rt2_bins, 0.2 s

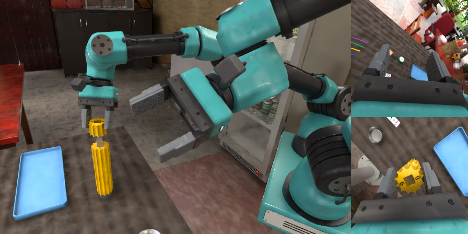R 606 389 266, -21 43 -88, 90 44 -1, 48. L 317 554 429, 54 78 -31, 79 -35 50, 72. Camera 156 800 602, 40 -79 -46, -88 -48 5

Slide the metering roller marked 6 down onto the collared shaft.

0 128 128 119 128 128 128 127 128 128 128 128 128 128 60
